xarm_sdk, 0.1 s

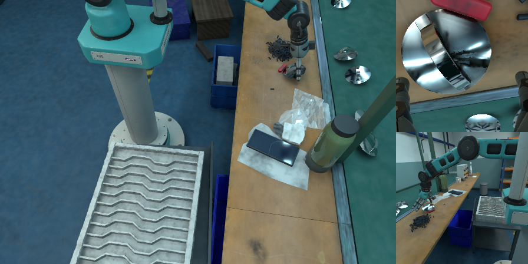R 3 735 791, 0 32 -95, -99 15 5, 106, tips 0 -64 122, 19 87 108, 0 62 123, -19 87 108. Camera 893 453 1585, -55 -8 -83, -14 99 0
arm.set_servo_cartesian([3.1, 735.2, 790.8, 177.0, 18.3, -99.5])
arm.set_gripper_position(850)
arm.move_thumb(0.0, -64.3, 121.7)
arm.move_index(19.3, 86.6, 108.2)
arm.move_middle(0.0, 62.4, 123.3)
arm.move_ring(-19.3, 86.6, 108.2)

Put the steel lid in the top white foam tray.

arm.set_servo_cartesian([7.1, 725.3, 784.8, 178.2, 16.6, -106.2])
arm.move_thumb(0.0, -63.8, 121.9)
arm.move_index(19.3, 86.7, 108.5)
arm.move_ring(-19.3, 86.7, 108.4)
